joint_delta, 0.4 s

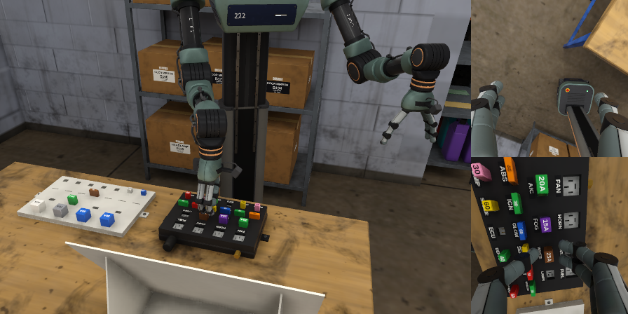R joints 24 -1 70 -3 -89 28, 562 -233 72, 7 -4 -100, 88 -47 8, 27, tips 0 -24 145, 12 21 146, -12 21 146. L joints 22 20 93 21 -115 91, 511 354 204, 0 0 -100, 0 -100 0, 126, tips 0 75 145, 12 -74 147, -12 -74 147. Torso joints 916. Base. Camera 1380 -331 678, -86 17 -48, 19 98 1

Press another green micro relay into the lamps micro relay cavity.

R427625601623468472502t500500500i500502501m500501501 L500500499500501500500 B500500500
